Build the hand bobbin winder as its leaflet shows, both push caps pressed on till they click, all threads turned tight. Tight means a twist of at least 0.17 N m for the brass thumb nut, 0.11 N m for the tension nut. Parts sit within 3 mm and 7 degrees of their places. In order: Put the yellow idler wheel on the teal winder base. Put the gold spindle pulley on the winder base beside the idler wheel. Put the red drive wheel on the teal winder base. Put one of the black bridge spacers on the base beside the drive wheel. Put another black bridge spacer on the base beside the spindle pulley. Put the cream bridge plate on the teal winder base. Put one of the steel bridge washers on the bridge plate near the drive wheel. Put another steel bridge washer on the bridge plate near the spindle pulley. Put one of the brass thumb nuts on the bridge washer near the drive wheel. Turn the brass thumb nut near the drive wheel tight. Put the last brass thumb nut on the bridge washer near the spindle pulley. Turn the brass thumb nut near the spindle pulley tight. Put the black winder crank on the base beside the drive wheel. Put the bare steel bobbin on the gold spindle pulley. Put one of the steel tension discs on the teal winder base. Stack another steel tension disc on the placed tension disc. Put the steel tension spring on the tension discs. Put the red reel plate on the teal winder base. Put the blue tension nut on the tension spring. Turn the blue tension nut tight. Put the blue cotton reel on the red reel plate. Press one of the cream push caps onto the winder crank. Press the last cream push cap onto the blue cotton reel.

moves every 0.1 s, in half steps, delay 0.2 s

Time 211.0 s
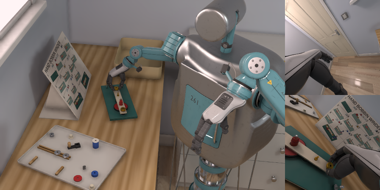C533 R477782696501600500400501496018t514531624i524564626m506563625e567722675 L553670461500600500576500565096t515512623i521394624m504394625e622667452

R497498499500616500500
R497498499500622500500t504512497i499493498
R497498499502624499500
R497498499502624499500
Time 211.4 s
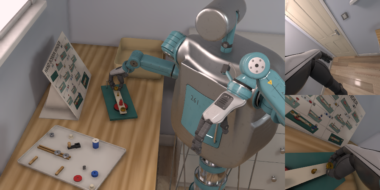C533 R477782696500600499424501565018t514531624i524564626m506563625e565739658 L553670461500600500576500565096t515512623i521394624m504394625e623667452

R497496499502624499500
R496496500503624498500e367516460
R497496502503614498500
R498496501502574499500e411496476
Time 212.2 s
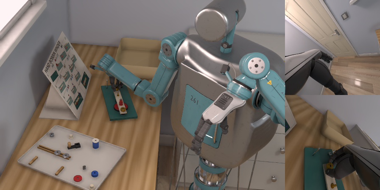C533 R477782695500600500555500584018t514530624i524563625m506562625e525751638 L553670461500600500576500565096t515512623i521394624m504394625e623667452

R499496503500452500500t502507498i499497499m500498499
R497496504500402500500t501500500i500500501m500499500
R499496503501378502500t500499500i500501500m500501500e630494535
R498498501501376502500t500499500i500502500m500502500
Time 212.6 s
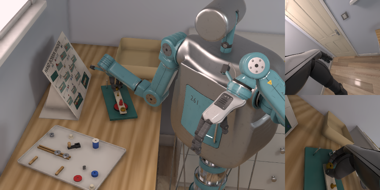C533 R477782696500600500544500590018t514530624i524563625m506563625e528752638 L553670461500600500576500565096t515512623i521394624m504394625e623667452

R500498500500378500500t499499500i500503500m500503500
R502500499500378500500t499498500i500504500m500503500
R503500501498376501500t499496499i500504499m500505500
R503500501499378503500t500497499i500503499
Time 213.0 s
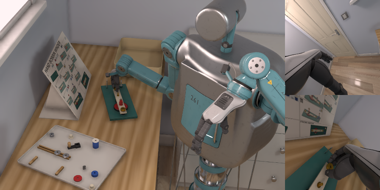C533 R477782696501600500460500591023t515527625i524565626m506564625e553748647 L553670461500600500576500565096t515512623i521394624m504394625e623667452

R501498502497388504500t501498500i500502500
R501498502497398502500t501500500
R501498502498406501500e484432569
R501498502499410503500
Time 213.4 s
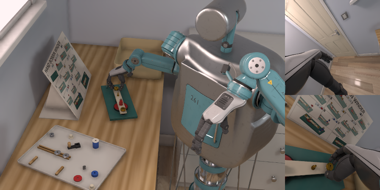C533 R477782696501600500402501520031t515524624i524569625m506569625e568726671 L553670461500600500576500565096t515512623i521394624m504394625e623667452

R498500501499404503500
R499500503500396500500
R498500501500386500500
R497500499500382500500t500502500i500497500m500498500
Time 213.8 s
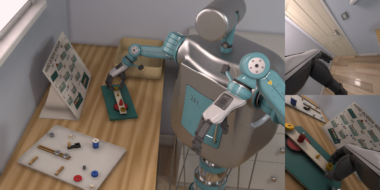C533 R477782696500600500407500462030t515524624i524569625m506569625e561720678 L553670461500600500576500565096t515512623i521394624m504394625e623667452

R499500498500378500500t500504500i500495500m500493500
R500500500499378498500t500504500i500495500m500496500
R500500500501378497500t500504500i500494500m500496500
R498500501502394499500t500504500i500495500m500496500
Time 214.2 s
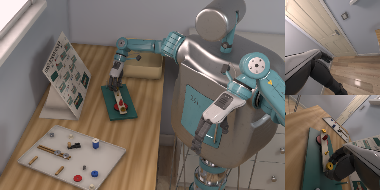C533 R477782696499600500467500406027t515526624i524567626m506567625e539715685 L553670461500600500576500565096t515512623i521394624m504394625e623667452

R501500502502476499500i500500499
R503500501501564497500i499497499m501500500
R504502503501612497500t501507498i499494498m500499499
R504500503501622497500t502512497i499492498m500496498e620526497
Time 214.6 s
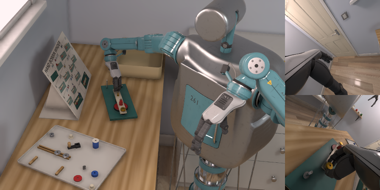C533 R477782696499600500519500402020t515529624i524564626m506562625e527713685 L553670461500600500576500565096t515512623i521394624m504394625e623667452

R501500502500624500500
R503500501500622500500t503512497i498491498m500494498
R503498501501618502500
R500498500501612502500e594524459
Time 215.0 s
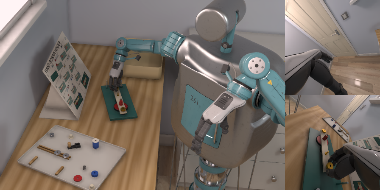C533 R477782696501600500437500422018t514530624i525563625m506563625e551718682 L553670461500600500576500565096t515512623i521394624m504394625e623667452

R500498500499602503500e571534451
R500498500499594503500
R499498498501592502500
R499498498501596502500
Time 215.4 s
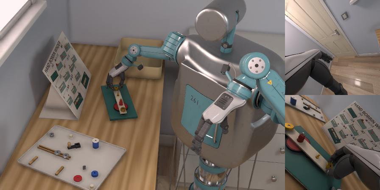C533 R477782696501600500401501488018t515530624i524563626m506562625e566724673 L553670461500600500576500565096t515512623i521394624m504394625e623667452

R499498498501606502500
R497498499500616500500
R497498499500622500500
R497498499500622500500
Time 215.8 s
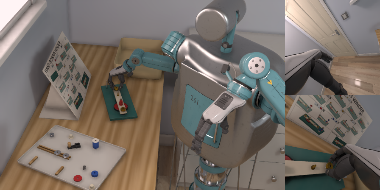C533 R477782696500600500418500557018t515530624i524563626m506562625e565739658 L553670461500600500576500565096t515512623i521394624m504394625e623667452

R497498499502622499500
R497498499502622499500t503510497i499494498m500497498
R496498500502622499500t501504499i500498499m500499499
R496496500501606497500t501500500i500501500m500501500
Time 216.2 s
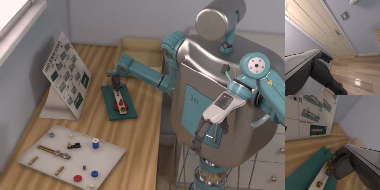C533 R477782696500600499481501598018t514529624i524562626m506562625e549750646 L553670461500600500576500565096t515512623i521394624m504394625e623667452

R497496499499524498500t501499500i500502500m500502500
R498498501500436500500t501498500i500503500m500502500
R502500499500388500500t500498500i500503500m500502500
R502500499500378500500t500496500i500507500m500505500
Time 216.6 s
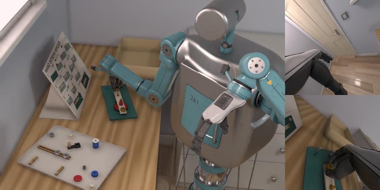C533 R477782696500600500533500594021t514527625i524563626m506564625e535752640 L552670461500600500576500565096t515512623i521394624m504394625e623667452

R500502500500376500500i500505500
R500502500500376500500t501498500i500503500
R502500499498378501500
R500498500498380501500
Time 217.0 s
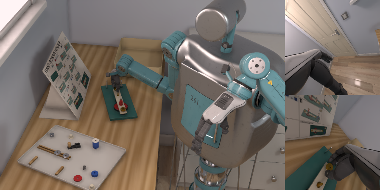C533 R477782696501600501450500586030t514524625i524569626m506568625e559745651 L553670461500600500576500565096t515512623i521394624m504394625e623667452

R500500500498388501500
R501500502498396501500
R499500503497406502500e484432569
R499498503497410502500
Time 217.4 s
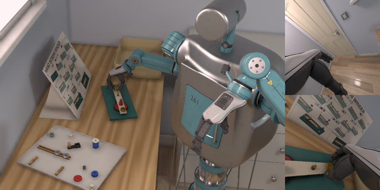C533 R477782696501600501402501521031t515524625i524570626m506569625e568726671 L553670461500600500576500565096t515512623i521394624m504394625e623667452

R498500501498404501500
R499500503500396500500
R498500501500388500500
R497500499498380501500t500504500i500496500m500498501
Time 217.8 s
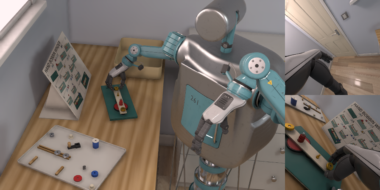C533 R477782696501600500407501462031t515524625i524570626m506569625e561720678 L553670461500600500576500565096t515512623i521394624m504394625e623667452

R497500499500378500500t500506500i500494500m500496501
R498500501500378500500t500506500i500494500m500496500
R500500500502378499500t500505500i500494500m500494500
R498498501501394497500t500500499i500499500m500497500
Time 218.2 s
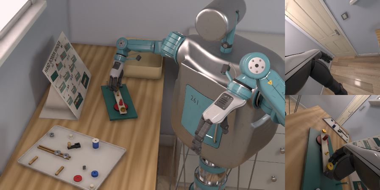C533 R477782696499600500477500403024t515528625i524565626m506567626e533714685 L553670461500600500576500565096t515512623i521394624m504394625e623667452

R498498501501476497500t500505498i499497499m500498499
R501500502501564497500t500510497i499495498m500497498
R505502502502612499500t501513496i498492497m500496497
R503500501502622499500t502512497i499493498e623526498
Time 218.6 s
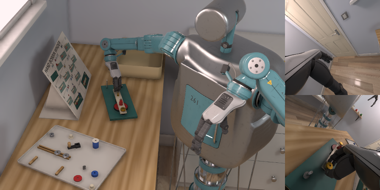C533 R476782696499600499526499403020t515529624i524565626m506563626e522712684 L553670461500600500576500565096t515512623i521394624m504394625e623667452

R503498501500622500500t504512497i499493498m500495498
R503498501500622500500
R503498501498618501500
R502498499498612501500
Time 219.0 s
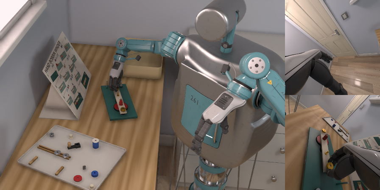C533 R477782696500600501446501416018t513531624i524563625m507563624e545717684 L553670461500600500576500565096t515512623i521394624m504394625e623667452

R499498498499600503500
R499498498501592502500e553520464
R499498498501592502500
R498498497501596502500e516568434
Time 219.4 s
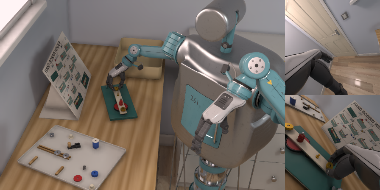C533 R477782696501600500401501488017t514531624i524564625m507563624e567722675 L553670461500600500576500565096t515512623i521394624m504394625e623667452

R498498497501606502500
R496498497501618502500
R496496500503622501500
R496496500502622499500
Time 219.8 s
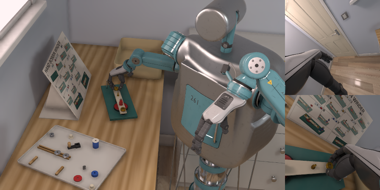C533 R478783696501600500412501548017t514531624i524564625m507563624e568733664 L553670461500600500576500565096t515512623i521394624m504394625e623667452

R496496500502624499500t505512497m499496499
R496496500502624499500
R496496500502624499500
R496496500502614499500
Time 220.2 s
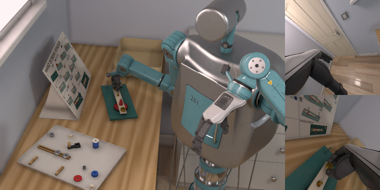C533 R477782696500600499492501600018t514530624i524563625m506562624e543751644 L553670461500600500576500565096t515512623i521394624m504394625e623667452

R496496500503574498500
hold
hold
hold
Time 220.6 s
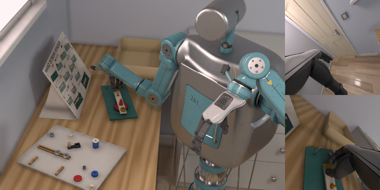C533 R477782695500600499553501585017t515530624i524563625m506562625e526751639 L553670461500600500576500565096t515512623i521394624m504394625e623667452

hold
R496496505500452500500t502506498i499496499m500499499
R496496505501404502500t500499500i500499500m500499500
R496496505501382502500i500501500m500501500
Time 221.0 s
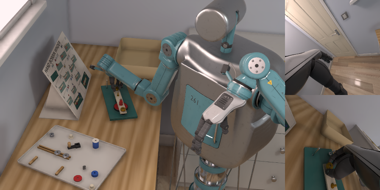C533 R477782696501600499544500590018t515530624i524563625m506562625e529752640 L553670461500600500576500565096t515512623i521394624m504394625e623667452

R497498502501378502500t500499500i500502500m500502500e624478545
R498498501501378502500t500499500i500504500m500503500
R502498499501378502500t499499500i500504500m500503500
R500498500501378502500t499497500i500504500m500504500
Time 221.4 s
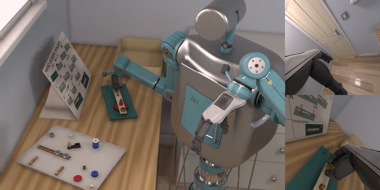C533 R477782696501600500461500592023t515527624i524565625m506564625e554748648 L553670461500600500576500565096t515512623i521394624m504394625e623667452

R501500502500380500500t499497499
R501500502498388501500t500499500i500502500
R501498502499398503500t500505500i500497500m501498501
R499498503499406503500t500505500i500495500m501496500e485428568
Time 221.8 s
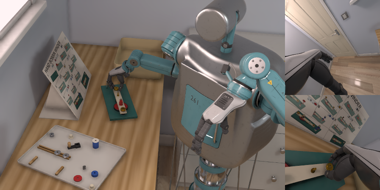C533 R477782696501600501408501540029t515524624i524568625m506568625e566736662 L553670461500600500576500565096t515512623i521394624m504394625e623667452

R498500501498410501500t500505500m501496500
R498500501498406501500t500505500i500495500m500495500e444480536
R498500501498414501500t500502500i500499500m500499500
R498500501500480500500t501506498i499496499m500498499
